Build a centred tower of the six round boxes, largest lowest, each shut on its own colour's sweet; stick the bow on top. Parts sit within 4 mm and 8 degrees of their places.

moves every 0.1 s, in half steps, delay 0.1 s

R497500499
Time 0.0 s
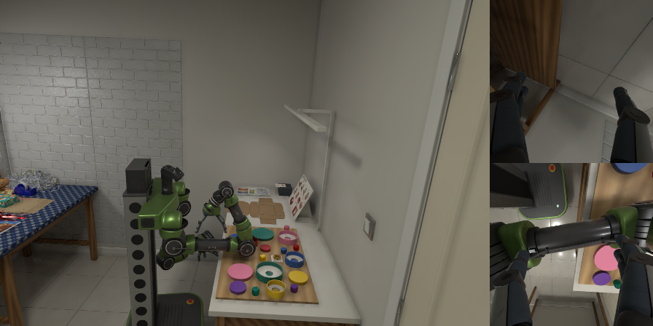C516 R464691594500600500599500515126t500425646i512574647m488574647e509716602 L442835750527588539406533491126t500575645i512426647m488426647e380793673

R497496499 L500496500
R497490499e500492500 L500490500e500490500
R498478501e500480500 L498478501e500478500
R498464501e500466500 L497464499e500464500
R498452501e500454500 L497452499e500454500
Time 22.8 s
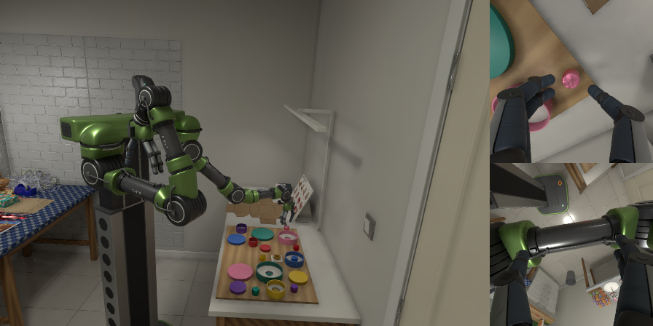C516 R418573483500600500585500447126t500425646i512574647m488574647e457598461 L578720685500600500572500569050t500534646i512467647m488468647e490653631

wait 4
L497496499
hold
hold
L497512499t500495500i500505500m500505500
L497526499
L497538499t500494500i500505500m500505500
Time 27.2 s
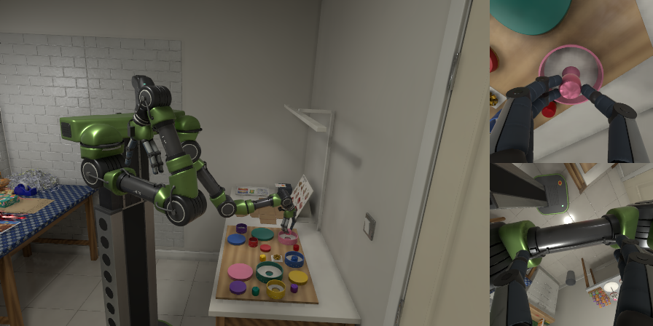C516 R418573483500600500585500447126t500425646i512574647m488574647e457598461 L576717652500600499572500569028t500523645i512478647m488477646e480665615

L499546498
L500540500
L497530499
hold
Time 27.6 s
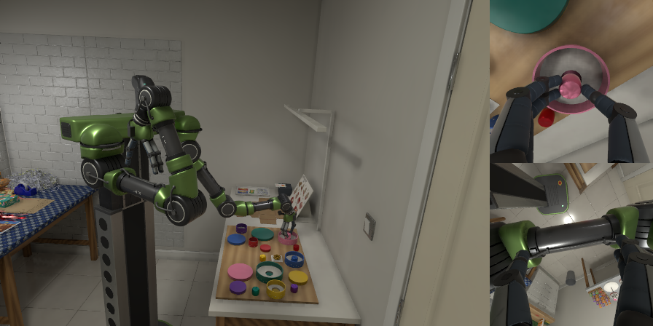C516 R418573483500600500585500447126t500425646i512574647m488574647e457598461 L576724652500600499572501569028t500523645i512478647m488477646e480665615

L496508499
hold
hold
hold
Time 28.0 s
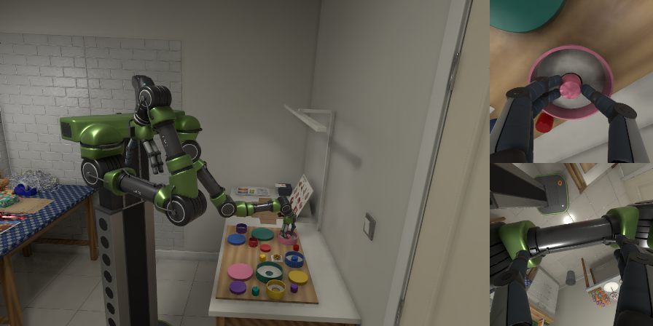C516 R418573483500600500585500447126t500425646i512574647m488574647e457598461 L576727652500600499572500569028t500523645i512478647m488477646e480665615

hold
Lt500498500i500502500m500502500
Lt500501500i500501500m500501500
L498496501t500502500i500498500m500498500
Lt500503500i500497500m500497500
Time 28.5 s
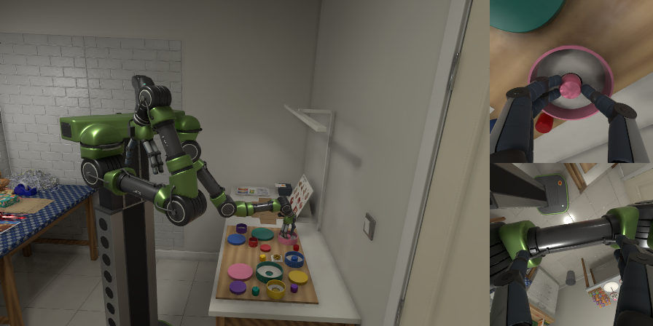C516 R418573483500600500585500447126t500425646i512574647m488574647e457598461 L576727652500600499572500569029t500524646i512477647m488477647e480665615

Lt500503500i500496500m500495500
Lt500507500i500492500m500492500
Lt500507500i500492500
Lt500506500
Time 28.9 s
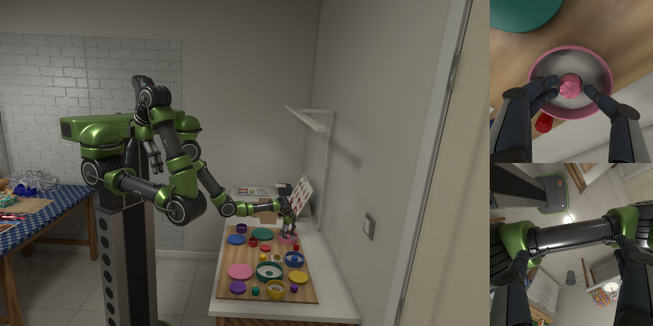C516 R418573483500600500585500447126t500425646i512574647m488574647e457598461 L576726652500600499572500569041t500529646i512472647m488471647e480665615

hold
Lm500499500
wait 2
L497492499
L497484499
L497468497
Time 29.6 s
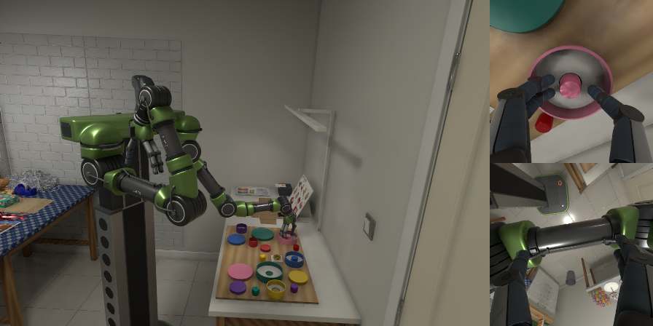C516 R418573483500600500585500447126t500425646i512574647m488574647e457598461 L576726652500600499572500569049t500533646i512467647m488468647e480665615

L498446494
L504428482
L511418460
L519428434
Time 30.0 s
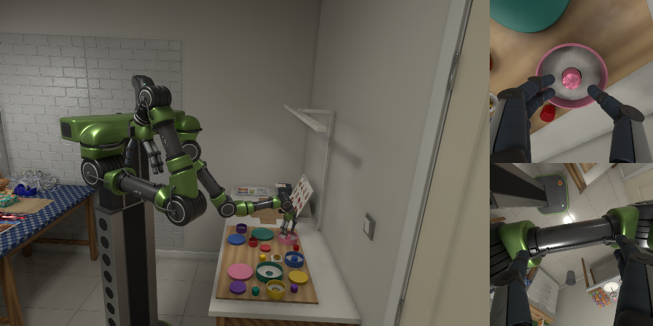C516 R418573483500600500585500447126t500425646i512574647m488574647e457598461 L576720652500600499572500569049t500533646i512467647m488468647e480665614

L524446413
L528474401
L530498395
L527522403
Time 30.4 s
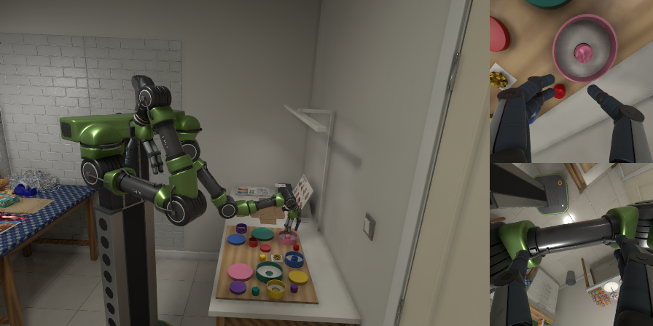C516 R418573483500600500585500447126t500425646i512574647m488574647e457598461 L580711639500600499572500569049t500533646i512467647m488468647e482665610

L521540422
L514544446502498499500
L506540470
L502528487
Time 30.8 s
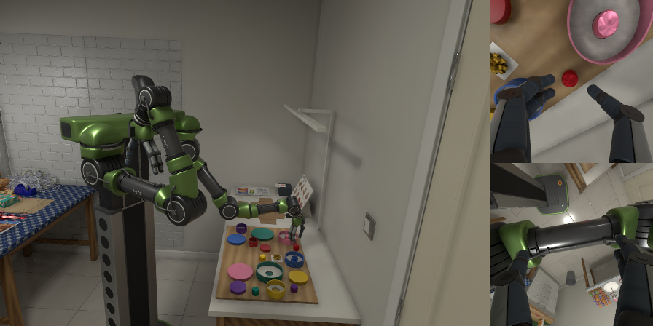C516 R418573483500600500585500448126t500425646i512574647m488574647e457598461 L584717627500600500572500569049t500533646i512467647m488468647e484664606

L498516494500500500500
L497506499
hold
hold
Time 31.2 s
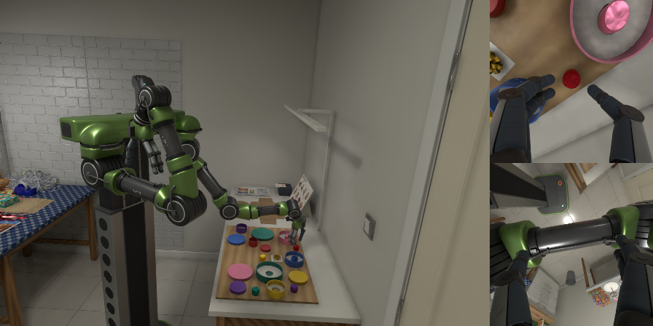C516 R418573483500600500585500447126t500425646i512574647m488574647e457598461 L584720626500600500572500570049t500533646i512467647m488468647e485663605

hold
L498512501t500495500i500506500m500505500
L498526501
L498538501t500495500m500505500
L498540501t500495500i500506500m500505500
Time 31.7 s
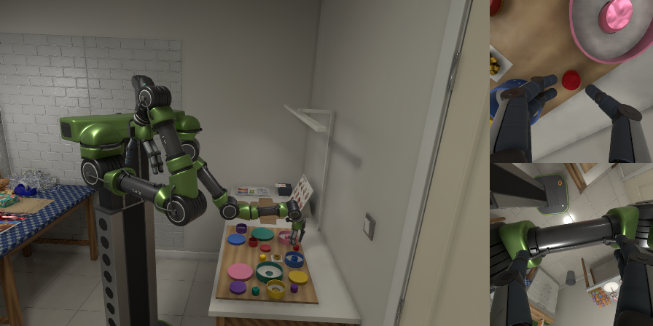C516 R418573483500600500585500447126t500425646i512574647m488574647e457598461 L584722626500600500572500570041t500530646i512472647m488472647e485663605

L498534501t500495500i500506500m500505500
L497524499t500495500i500506500m500505500
L497512499t500495500i500506500m500505500
Lt500495500i500506500m500505500
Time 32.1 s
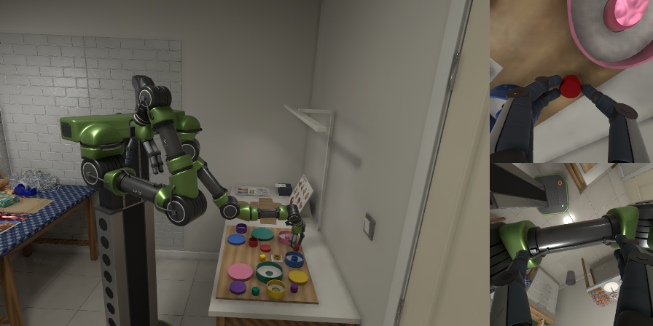C516 R418573483500600500585500447126t500425646i512574647m488574647e457598461 L584728626500600500572500570030t500524646i512478647m488477647e486663605

Lt500498499i500502499m500501499
Lt500495498i500504498m500503499
hold
Li500504499m500504499
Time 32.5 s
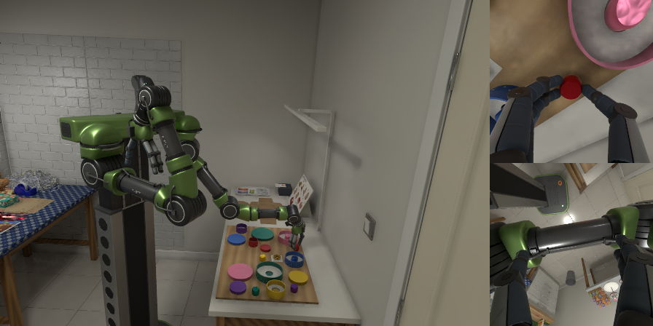C516 R418573483500600500585500447126t500425646i512574647m488574647e457598461 L584728626500600500572500570028t500524645i512479647m488478647e486663605

Lt500495499
L497494499
L496488499
L482478502
L463466505
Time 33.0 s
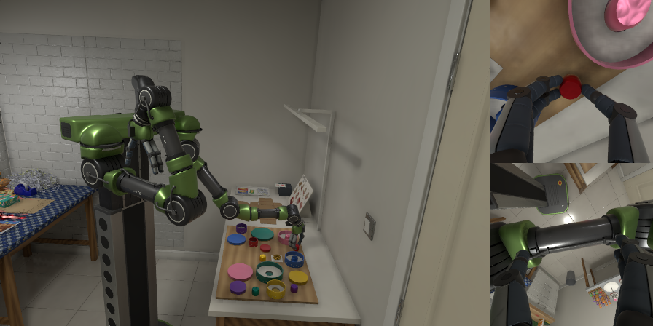C516 R418573483500600500585500447126t500425646i512574647m488574647e457598461 L584727626500600500572500569028t500523645i512479647m488478647e486663605

L431458510
L403452514
L376452517
L364454517497500499500
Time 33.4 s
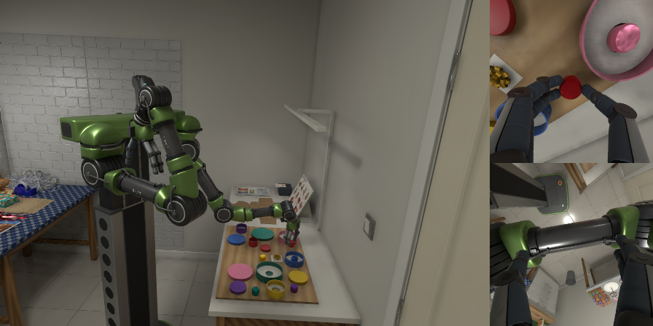C516 R418573483500600500585500447126t500425646i512574647m488574647e457598461 L577723627500600500572500570028t500523645i512479647m488478647e478668605

L356458518
L354462519
L351468518
L352472520
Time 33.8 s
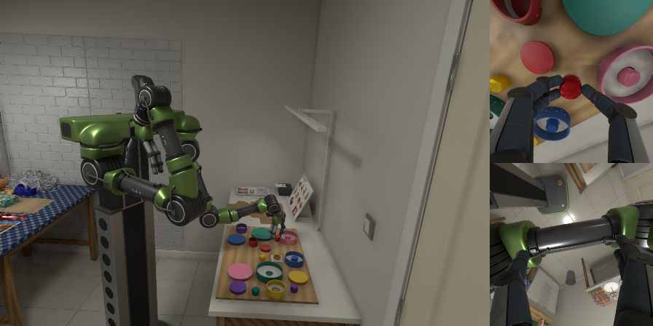C516 R418573483500600500585500447126t500425646i512574647m488574647e457598461 L556716630501600499572500570028t500523645i512479647m488478647e459676604

L352478520
L358486519
L378500515
L404514511
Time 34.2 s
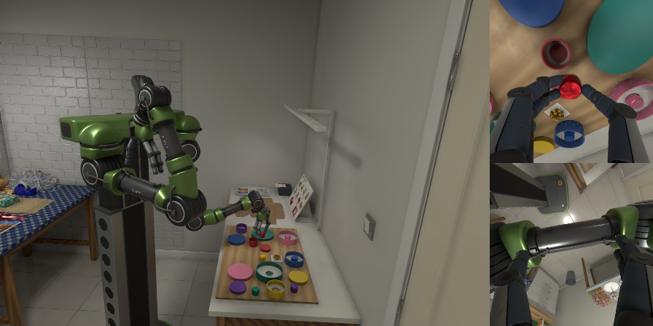C516 R418573483500600500585500447126t500425646i512574647m488574647e457598461 L531713634501600499572500570028t500523645i512479647m488478647e440679601

L439522507
L467524503
L486518503
hold
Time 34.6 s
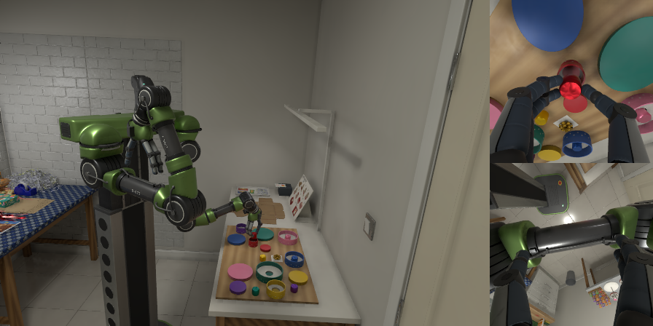C516 R417573483500600500585500447126t500425646i512574647m488574647e457598461 L522716635501600499572500570028t500523645i512479647m488478647e429680598

L498504501
hold
hold
hold
hold
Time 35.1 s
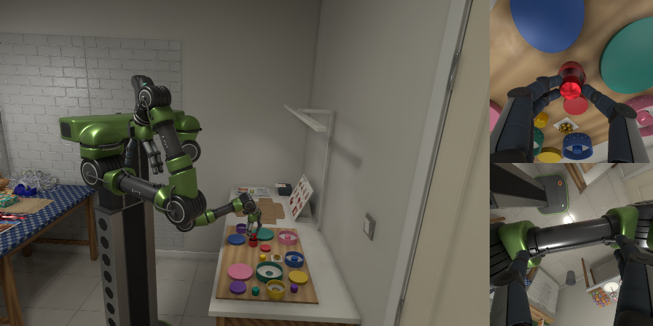C516 R418573483500600500585500447126t500425646i512574647m488574647e457598461 L522717635501600499572500570028t500523645i512479647m488478647e428680598

hold
L499500503
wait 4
L498510501497500499500
L498520501496500499500
L498528501
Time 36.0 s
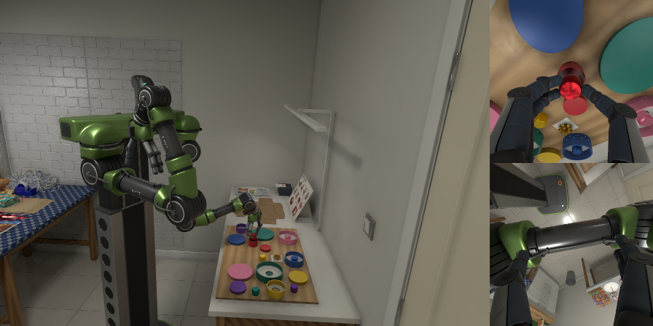C516 R418573483500600500585500447126t500425646i512574647m488574647e457598461 L522717635501600499572500570028t500523645i512479647m488478647e428680598

L498526501
hold
L498508501
hold
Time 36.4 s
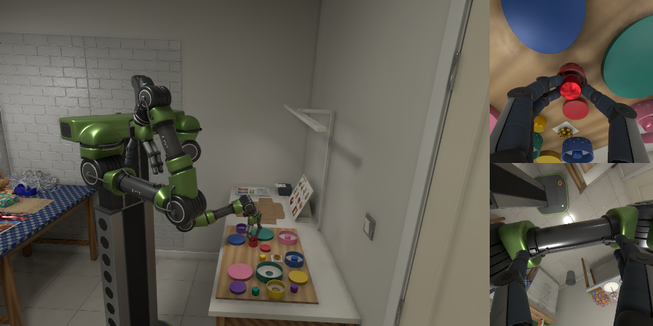C516 R418573483500600500585500447126t500425646i512574647m488574647e457598461 L522721635501600497572502570028t500523645i512479647m488478647e428680598

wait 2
Lt500496499i500503499m500503499
Lt500499500i500501500m500501500
Lt500501500i500499500m500499500
Lt500502500i500498500m500498500
Lt500503500i500496500m500496500
